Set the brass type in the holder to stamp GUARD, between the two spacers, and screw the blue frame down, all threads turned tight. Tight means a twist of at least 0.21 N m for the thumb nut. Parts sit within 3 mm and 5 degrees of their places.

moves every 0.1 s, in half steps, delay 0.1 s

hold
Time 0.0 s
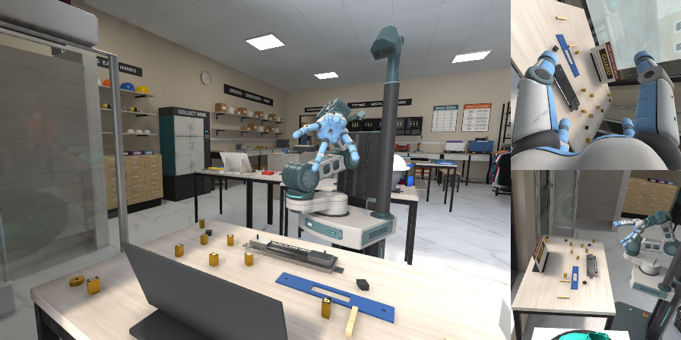C507 R556505434460550423410465525160t500407658i593500658m500593658r407500658e604521517

Ri503500499r497500499
Ri511500495r489500495
Ri518500490r482500490
Ri521500487r479500487
hold
Ri512500491r488500491
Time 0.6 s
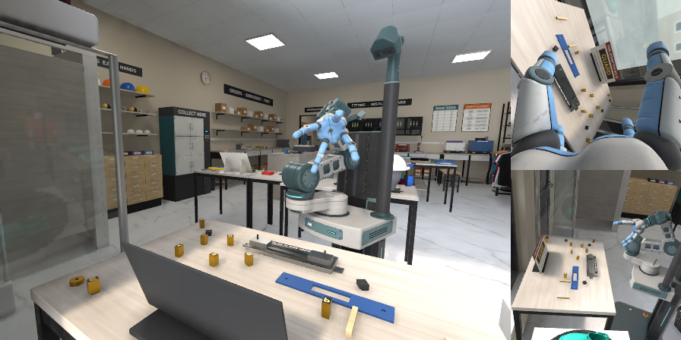C507 R556505434460550423410465525160t500407658i612500647m500593658r388500647e604521517

Ri509500493r491500493
Ri507500494r493500494
hold
R500494500
R500480500e500482500
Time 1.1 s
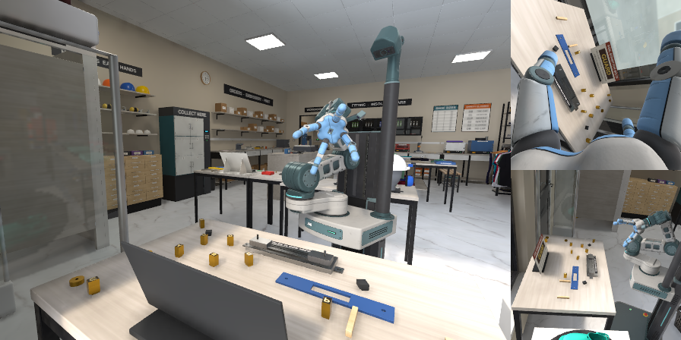C507 R556505434460550423410465525160t500407658i624500638m500593658r376500638e604520517

R500464500e500464500
R500452500e500452500
R500448500e497448500
R500452500e497452500
R500460500e500460500
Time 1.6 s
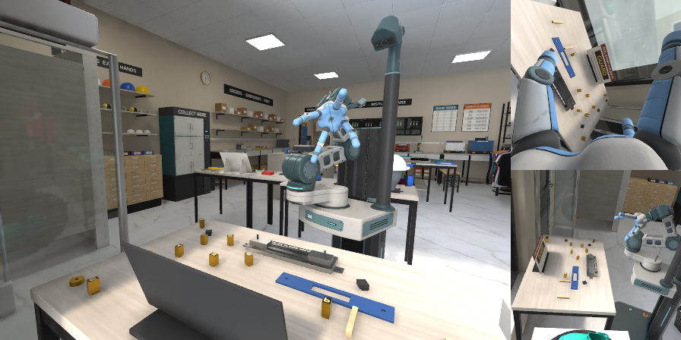C507 R556493434460550423410465525160t500407658i624500638m500593658r376500638e604509517

R500470500e506470499
hold
hold
hold
hold
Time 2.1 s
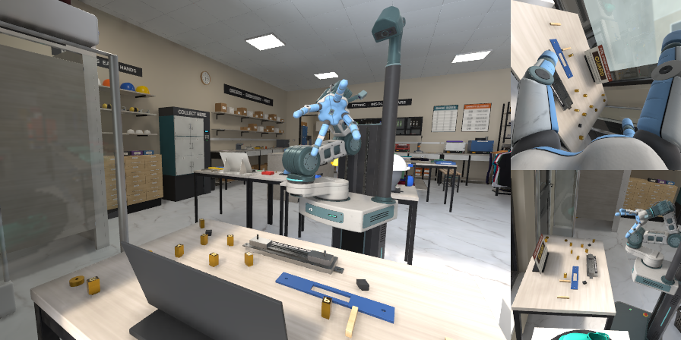C507 R556490434460550423410465525160t500407658i624500638m500593658r376500638e604505517

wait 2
B500500495
B500500486
B500500476
R499500502 B500500467
B500500460
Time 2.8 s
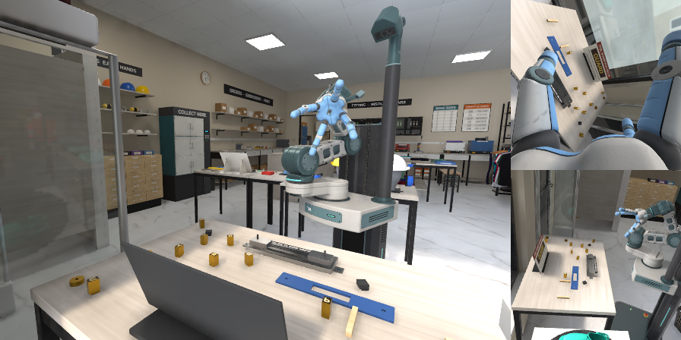C507 R553489436457550425411465528160t500407658i624500638m500593658r376500638e604505516

B500500452
B500500445
R497500500 B500500439
B500500434
B500500429
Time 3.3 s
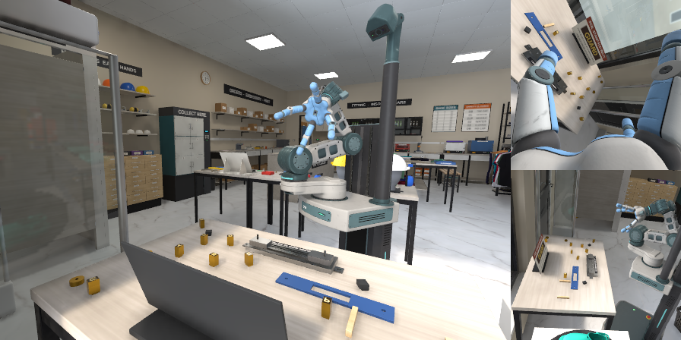C507 R539490446443550435418465545160t500407658i624500638m500593658r376500638e605505515

B500500424
B500500421
B500500420
B500500420
B500500419
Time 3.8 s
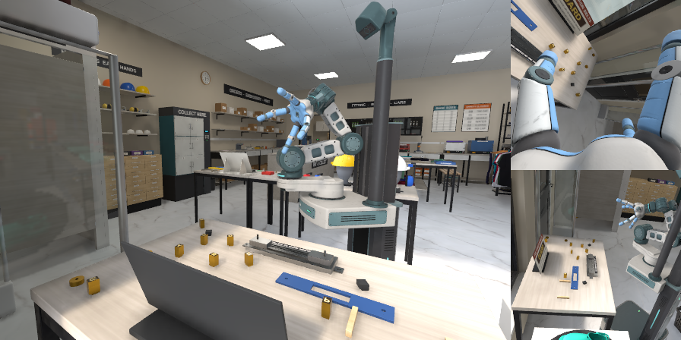C507 R523490465427550453434465566160t500407658i624500638m500593658r376500638e606505513

B500500420
B500500423
B500500427
B500500430
B500500435
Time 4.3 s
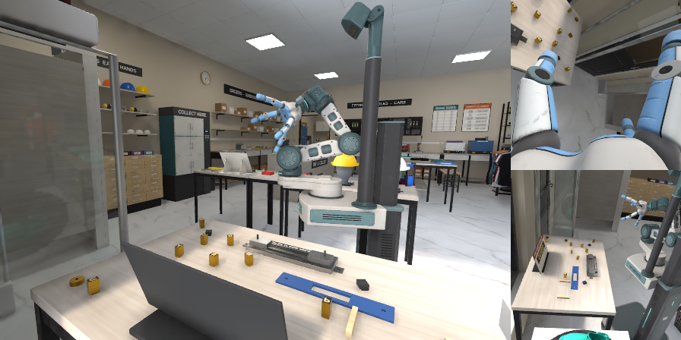C507 R512490490417550477456465583160t500407658i624500638m500593658r376500638e606505511

B500500442
B500500449
B500500456
B500500464
R501500498 B500500473
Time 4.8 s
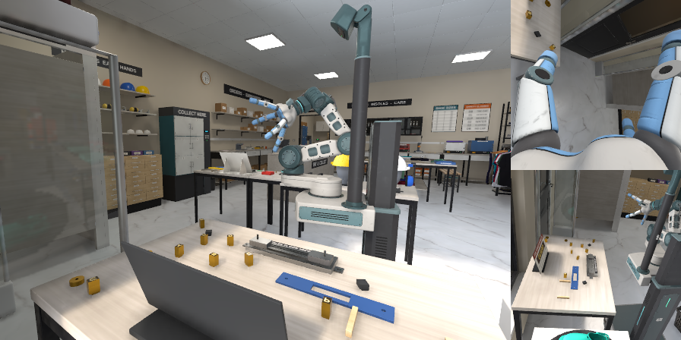C507 R510490509414550495475465590160t500407658i624500638m500593658r376500638e606505509

B500500482
B500500490
B501500499
B503500508
R498500499 B506500518
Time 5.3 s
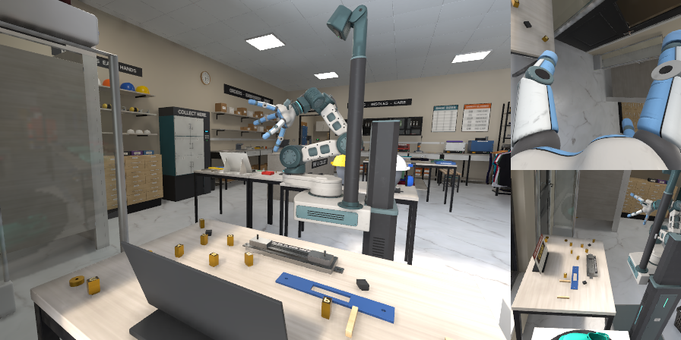C507 R510490514413550501481465592160t500407658i624500638m500593658r376500638e605505509

B509500528
B512500536
B515501543
B518501550
R498500499 B520501555
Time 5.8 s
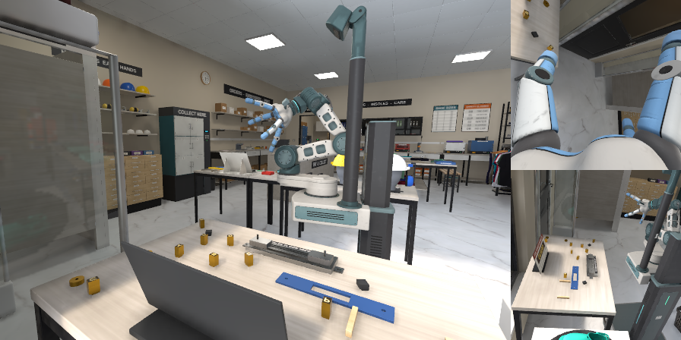C507 R504489505414550490469465588160t500407658i624500638m500593658r376500638e598505513

B523501561
B525502567
R500500500 B526502572
B527502575
B528502577
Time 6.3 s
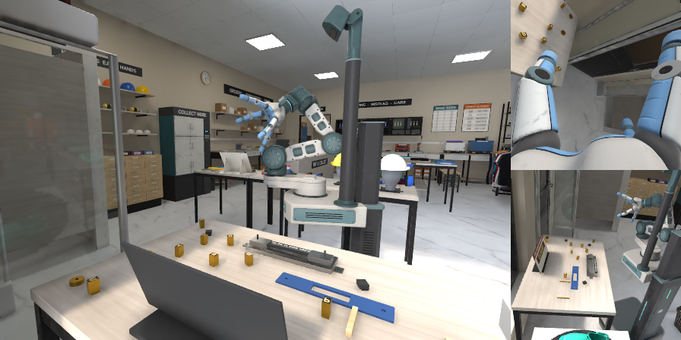C507 R497490488419550471450465579160t500407658i624500638m500593658r376500638e588505517

B529502580
B529502580
B529502580
B529502579
B528502578
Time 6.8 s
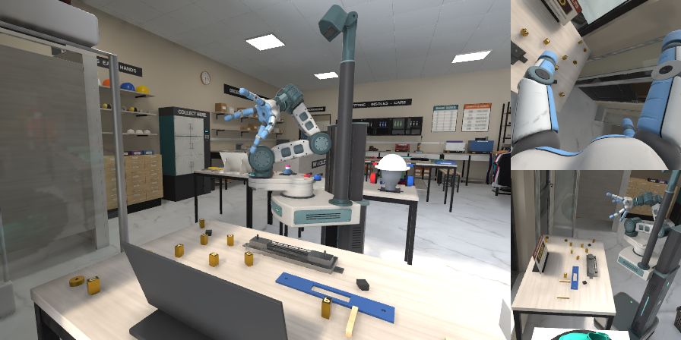C507 R494489462433550445427465558160t500407658i624500638m500593658r376500638e569505519

B527502575
B526502570
B524502565
B522502559
B520502553
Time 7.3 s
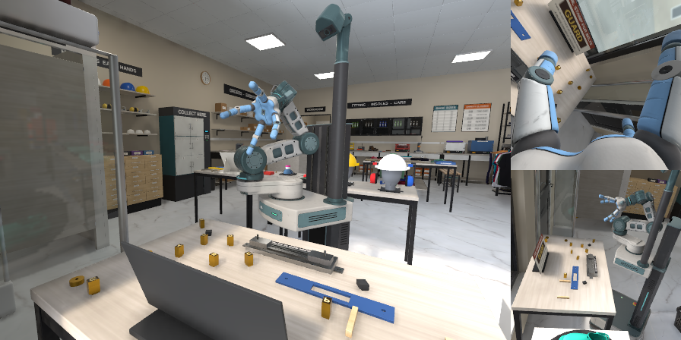C507 R497490442449550430414465538160t500407658i624500638m500593658r376500638e557505516

B517501545
B514501538
B511501531
B509501524
B506501515
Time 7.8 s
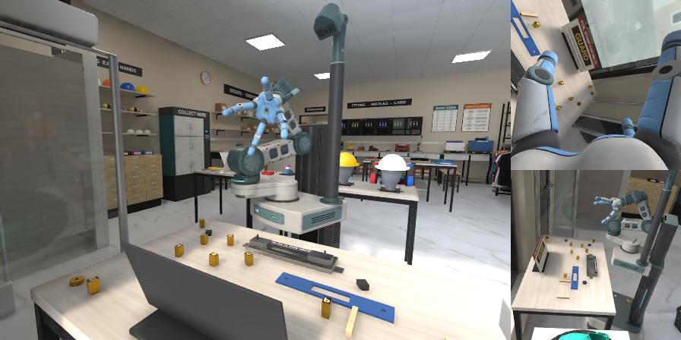C507 R503489428462550422409465522160t500407658i624500638m500593658r376500638e548505512

R499500502 B502501507
hold
hold
R498500499
hold
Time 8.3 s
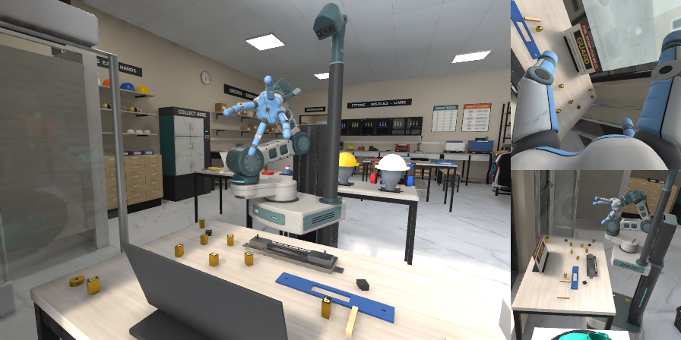C507 R503489427463550422409465521160t500407658i624500638m500593658r376500638e548505512

hold
Rt500504500m500496500 B500500500
Rt500512500m500488500
Rt500512500
Rt500511499m500489499
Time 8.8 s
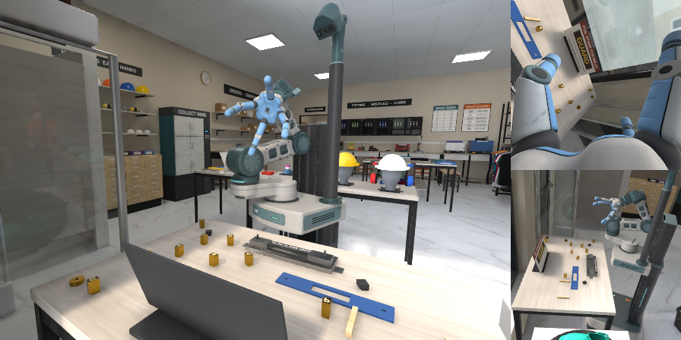C507 R503490427463550422409465521151t500415658i624500638m500585658r376500638e548505512

Rt500511500m500490500
Rt500512500m500489500
Rt500512500m500488500
Rt500511500m500489500
Rt500512500m500489500
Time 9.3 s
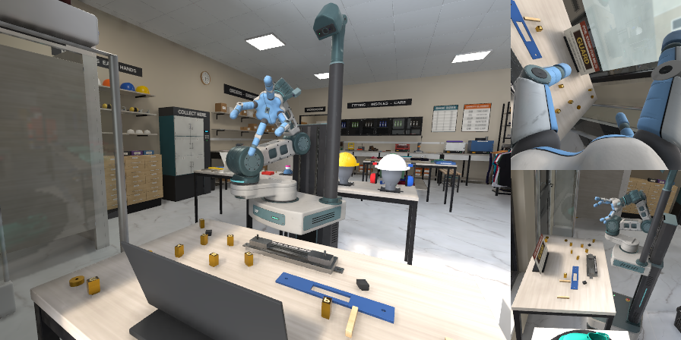C507 R503489427463550422409465521113t500435658i624500638m500567658r376500638e548505512

Rt500512500m500489500
Rt500512500m500489500
Rt500512500m500488500
Rt500512500m500488500
Rt500512500m500488500
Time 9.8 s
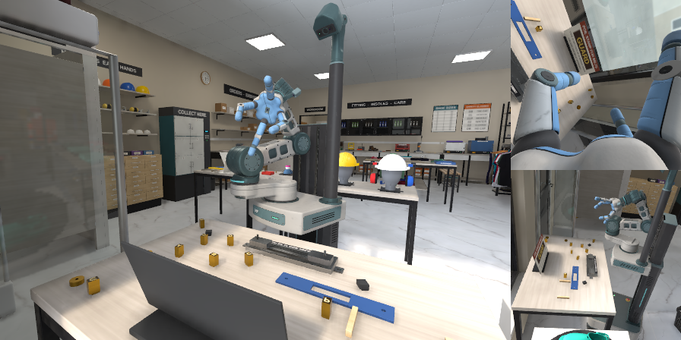C507 R503489427463550422409465521081t500453658i624500638m500552658r376500638e548505512

Rt500513500m500487500
Rt500513500m500487500
Rt500512500m500487500
Rt500506500m500487500
Rt500503499m500495499
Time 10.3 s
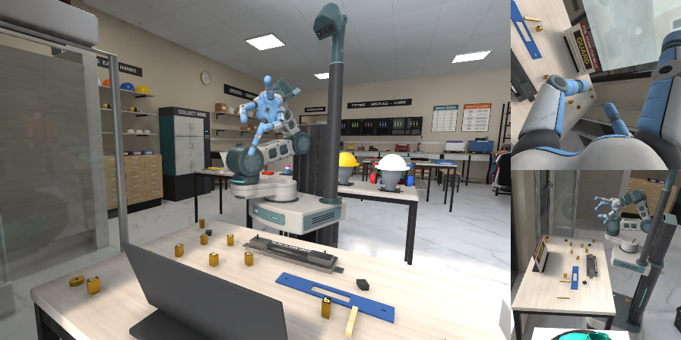C507 R503489427463550422409465521042t500472658i624500638m500533658r376500638e548505512

Rt500510496i497500503m500486494r503500503
Rt500503499i500500501m500495498r500500501
Rt500507497i496500504m500487495r504500504
Rt500510495i493500506m500483492r507500506
Rt500495502i501500499m500504503r499500499
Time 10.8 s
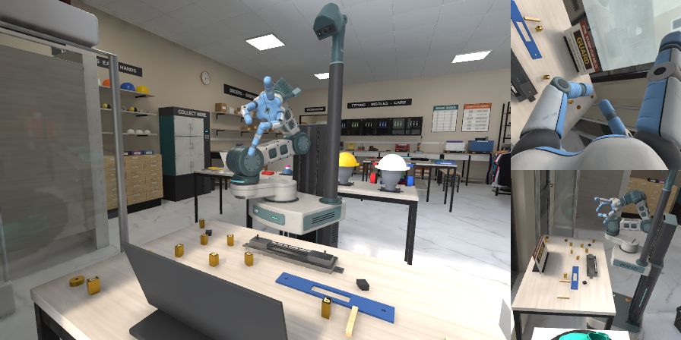C507 R503489427463550422409465521013t500483653i620500642m500515652r380500642e548505512

hold
Rt500491504
hold
Ri501500499r499500499
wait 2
R500498497502496501500
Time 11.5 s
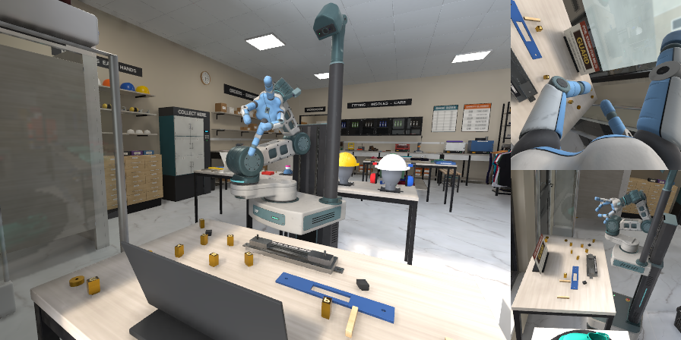C507 R503489427463550422409465521031t500475657i624500638m500525657r376500638e548505512

R502494494504488501500
R503490485509478501500
R504486476512468504500e465444515
R506488463517458507500e452430513
R509494452520450509500e443414497
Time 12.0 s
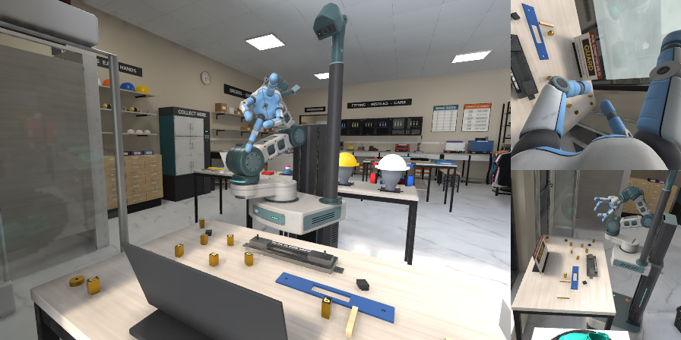C507 R504487423477555420407462501031t500475657i624500638m500525657r376500638e543497514

R513504443522444511500e438410484
R520512436522440513500e436414470
R530526433522438518500e447424450
R539538430521438519500
R548552431522438521500
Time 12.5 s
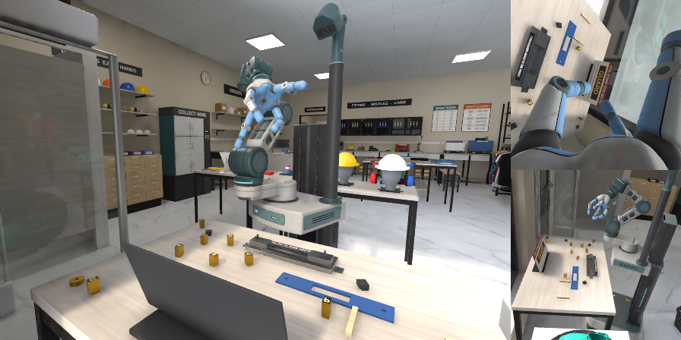C507 R511491408510571430427457447031t500475657i624500638m500525657r376500638e527474508

R558562435523436523500
R570572442522434525500
R577582449519432528500
R584592461518430530500
R590598473520430531500
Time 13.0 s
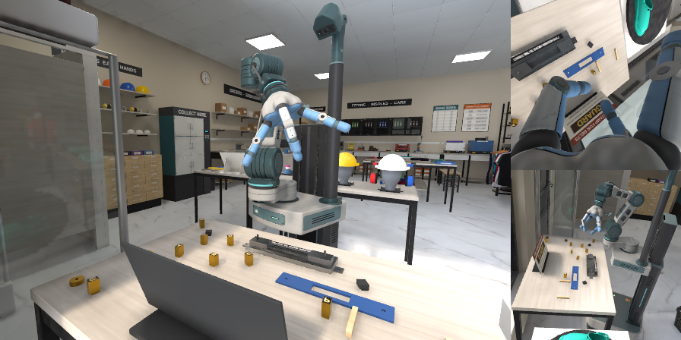C507 R529511393526587458482462409031t500475657i624500638m500525657r376500638e523462487

R594606485519428533500
R594612498516424536500
R588618513516424536500
R582620523515426535500
R565614526511434532500
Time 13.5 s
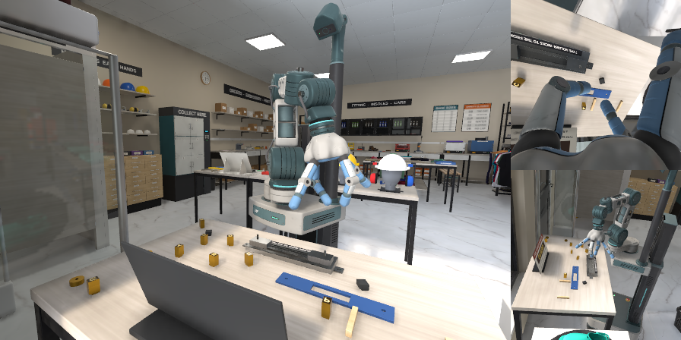C507 R554543393514599493559486420031t500475657i624500638m500525657r376500638e530455464

R549604527508446527500
R530586523505464518500
R517568514502478511500
R505546506501490506500
R502528501
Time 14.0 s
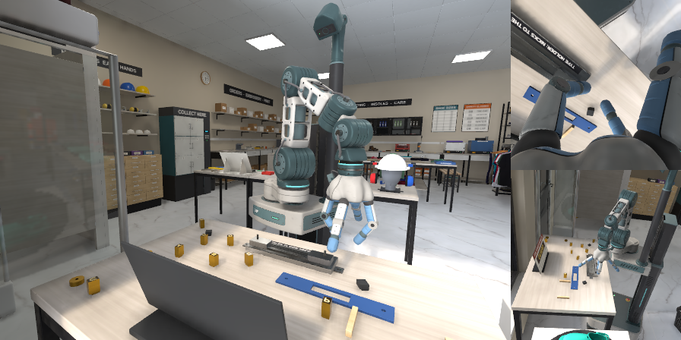C507 R562565398500600500582500442031t500475657i624500638m500525657r376500638e539455451

R499512502
R499504502
hold
hold
hold
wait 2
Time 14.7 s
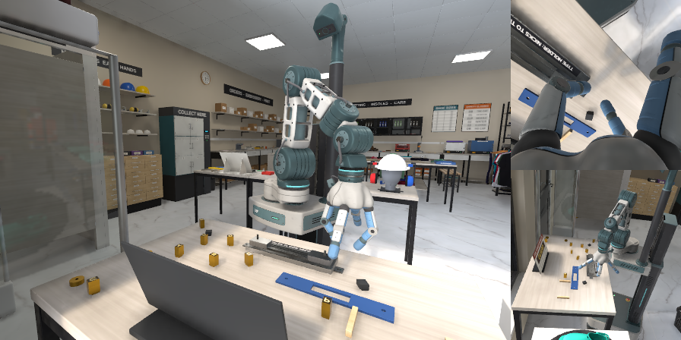C507 R561566398500600500582500442031t500475657i624500638m500525657r376500638e539455450

R500490497
R498482489500496500500
R499480467500486500500
R497484444500470500500
R497496424500446500500
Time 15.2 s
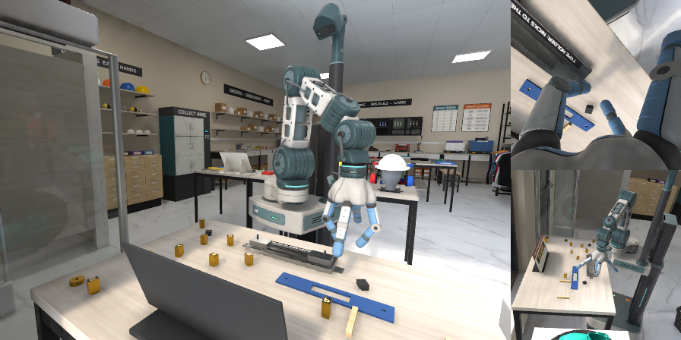C507 R561563394500600500585500448031t500475657i624500638m500525657r376500638e539455449

R497508414500430500500
R497524424500438500500
R498534440498458499500
R499532463497478500500
R498524482
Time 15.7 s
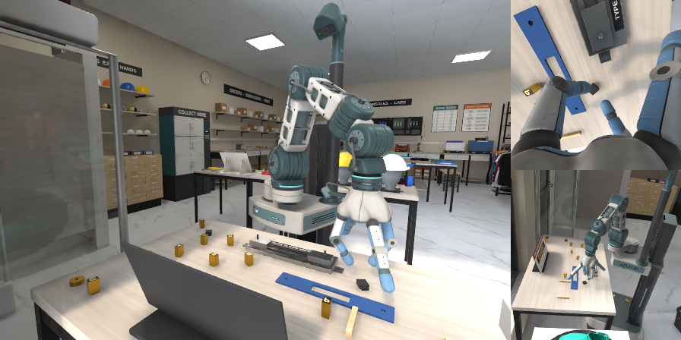C507 R561568375500600501600500493031t500475657i624500638m500525657r376500638e540460432

R499512494
hold
hold
hold
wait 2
R500508500
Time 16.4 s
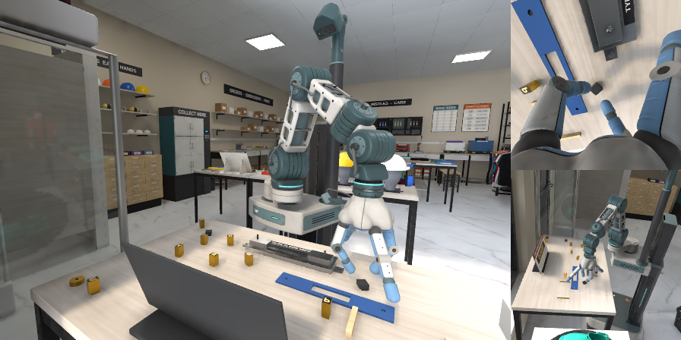C507 R561570374500600500600500494031t500475657i624500638m500525657r376500638e541462429

R500516500
R501530498500502500500
R501536498
R500532500
R500522500498502499500
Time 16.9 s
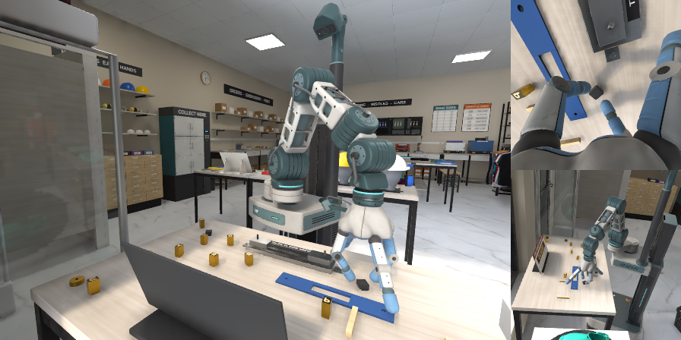C507 R561576374500600500600500493031t500475657i624500638m500525657r376500638e542464425

hold
R500504500
hold
hold
R500498500
R500494500
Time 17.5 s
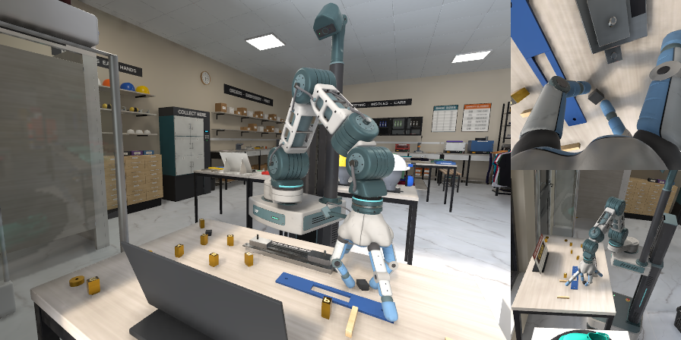C507 R561578374500600499600500493031t500475657i624500638m500525657r376500638e542464424

hold
hold
hold
Rt500504500m500495500
hold
Rt500504500m500495500
